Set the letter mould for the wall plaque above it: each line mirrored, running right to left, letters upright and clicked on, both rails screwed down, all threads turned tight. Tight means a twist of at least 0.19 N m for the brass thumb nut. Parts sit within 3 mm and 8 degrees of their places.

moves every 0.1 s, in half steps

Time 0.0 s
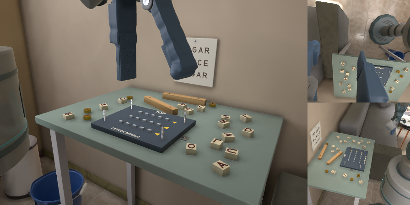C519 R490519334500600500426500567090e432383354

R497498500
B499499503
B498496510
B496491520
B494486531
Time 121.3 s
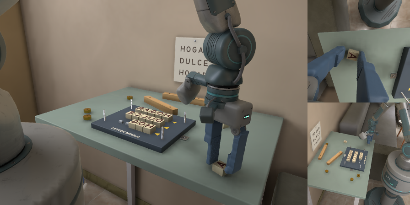C519 R535575361500600500440500580037e486429348

R499520496
R500510497
R500504497
hold
R499500499500498500479
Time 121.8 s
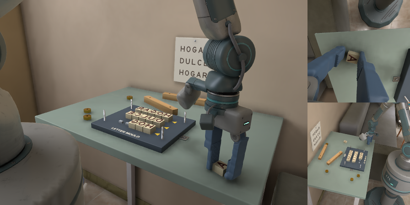C519 R535577361500600500440500580037e488431348

hold
hold
hold
hold
hold
R493482504500504500500
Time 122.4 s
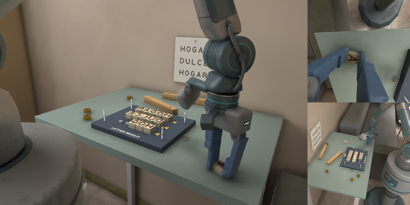C519 R535577361500600500439500579028e488431348

R483464514500510500500
R461434535500524500500
R440418556500538500500
R423426576500552500500
R413452585501558501500
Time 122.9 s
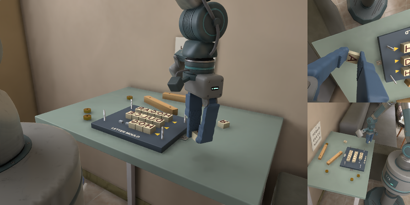C519 R522562373501600499466501594028e473421351

R406480590501562501500
R406492590501562501500
R406498590501562501500
R407498591503560500500
R404500591503560500500
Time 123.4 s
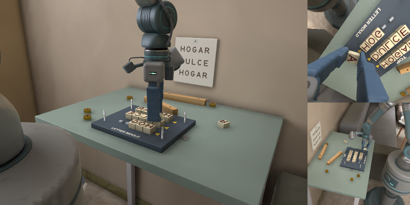C519 R498560396502600499519501598028e459418360

R406504590503558503500
R414516581503552503500
R427528569501542501500
R450530546501528501500
R471522525501514501500
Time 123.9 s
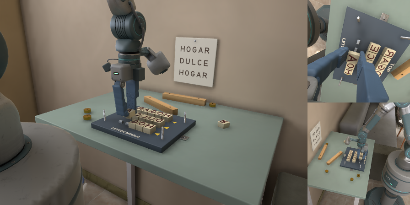C519 R481566413501600499553501585028e453420372

R490510510503506500500
hold
hold
hold
R499508499
R497518500503500500500
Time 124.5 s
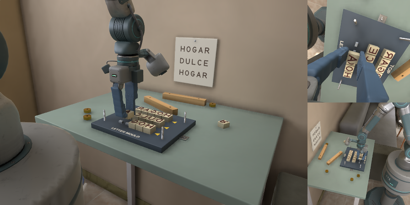C519 R480567414501600500554500584028e453421374

R497522500
R499520499
R497516497
R499516499
R499518499
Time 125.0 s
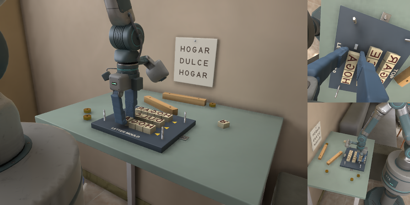C519 R480572414501600501554499584028e456424377

R499522499
R499520499
R499518499
R499508499
R499496499
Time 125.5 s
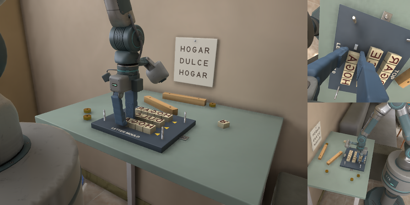C519 R480573414501600500554499584028e456424378

R499494499
hold
hold
R499494499500500500510
R499494499500500500509
hold
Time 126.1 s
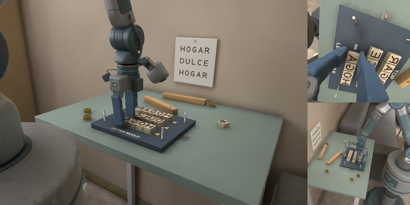C519 R480573414501600501554499584038e456424378

hold
hold
hold
R499490499
R499476499
R501454499500496500500
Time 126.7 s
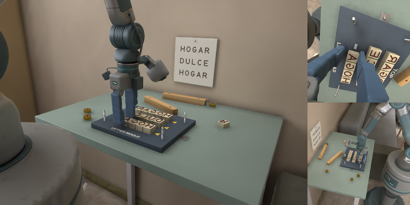C519 R480571414501600501554499584037e455423376

R504432499500488500500
R516434499500470500500
R530460499500444500500
R552486499499424499500
R574496501499414499500
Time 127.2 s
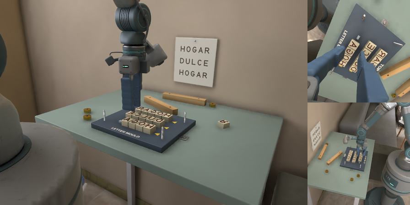C519 R486560414501600501521499598037e453419369

R591498501500410500500
R600498500500410500500
R606498500499410499500
R609498500500410497500
R607498501500408497500
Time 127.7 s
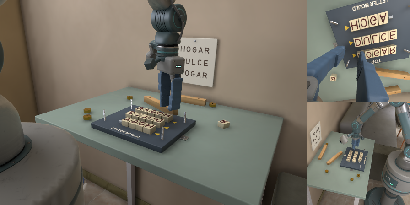C519 R511560416500600500446500584037e466425371

R606498500500408500500
R606498500499406499500
R606498500499404499500
R603500500500404497500
R598502500501402499500
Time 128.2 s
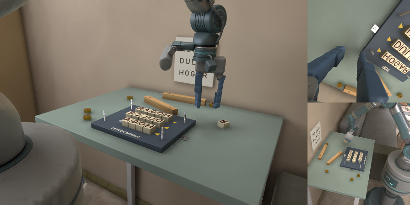C519 R539560416500600500401500517037e480434372

R583516499501404499500
R565536501499406499500
R541546499499424499500
R521538499500450497500
R509520497500476497500
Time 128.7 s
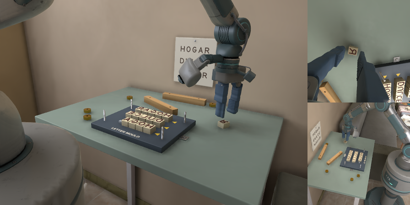C519 R554568417500600500414500449037e491446375

hold
hold
hold
R500506497
R501516496
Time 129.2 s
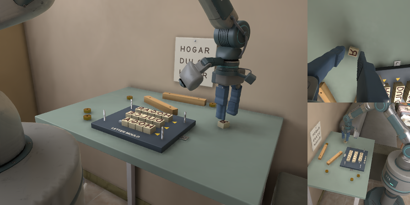C519 R554570417500600499416500446037e492446375

R503526494
R501528496
R499526496
R499520499
R499510499
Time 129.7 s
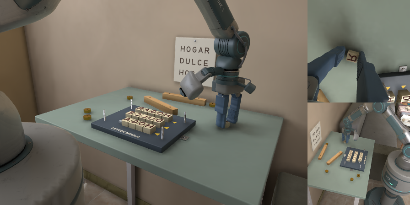C519 R555577416500600499416500446037e494450377

R500504500
hold
R499498499501498501479
hold
R500498497501500499500
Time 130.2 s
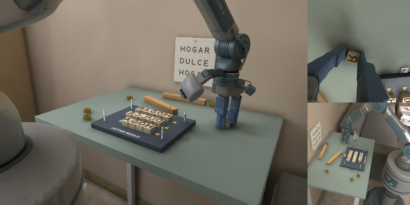C519 R555577417500600500416500446029e495451377

hold
hold
hold
R493482499500510500500
R487464498500522500500
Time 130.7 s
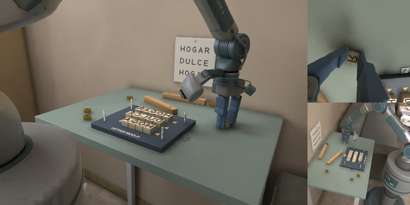C519 R555577417500600500415500448028e494450376

R469434500500550500500
R451416498500574500500
R424424499501590501500
R405450500501596501500
R392478502500598503500
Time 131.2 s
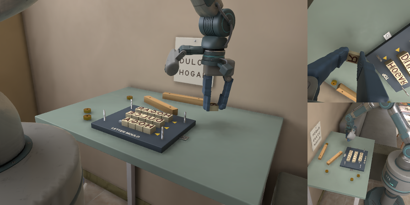C519 R540561417501600500400501508028e481436373

R387492502500596503500
R385498500501594501500
R385498500501592501500
R385496500501592501500
R384496502501590501500
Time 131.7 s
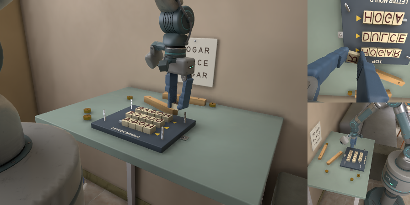C519 R512561417501600500438501579028e466426372

R384496502501590501500
R385498500501588501500
R390498499500588503500
R395502499500586503500
R414514501499586501500
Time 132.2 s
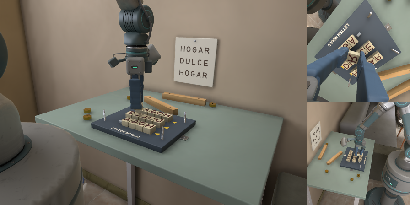C519 R484561417501600500511500599028e452420371

R434526501500582500500
R460528500500560500500
R479520498501536501500
R492508497501516501500
hold
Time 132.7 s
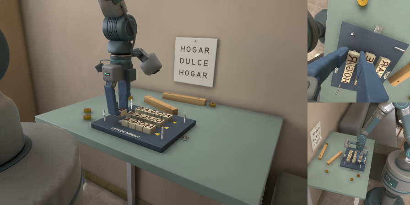C519 R474567417500600500554500584028e450421375

hold
R499508499
R499518499501500499500
R499522499
R501518499
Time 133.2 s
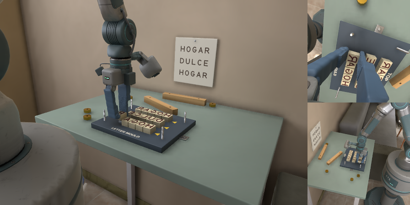C519 R474570418501600500554499584028e451422377

R500516497
R500516497
R499518499
R499522499
R497520497
